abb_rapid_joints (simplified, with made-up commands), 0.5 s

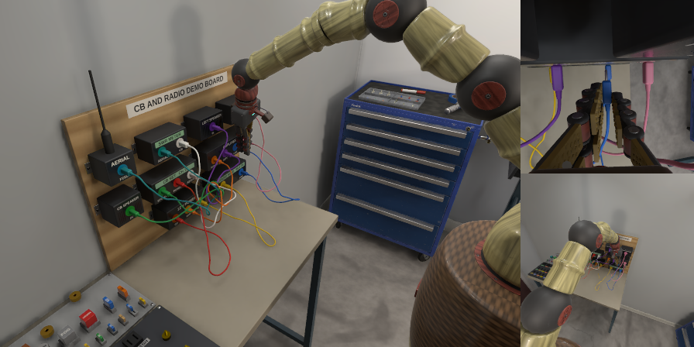R joints -3 47 3 71 -17 48 5, 831 -22 227, 21 -20 -96, 10 -97 23, 10. Torso joints 329. Camera 138 736 743, 55 -66 -52, -77 -64 1
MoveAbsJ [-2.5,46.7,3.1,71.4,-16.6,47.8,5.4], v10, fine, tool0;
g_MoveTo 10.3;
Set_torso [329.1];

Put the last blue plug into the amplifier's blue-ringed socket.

MoveAbsJ [-2.6,49.5,2.1,67.4,-16.1,49.0,4.9], v40, fine, tool0;
g_MoveTo 0.1;
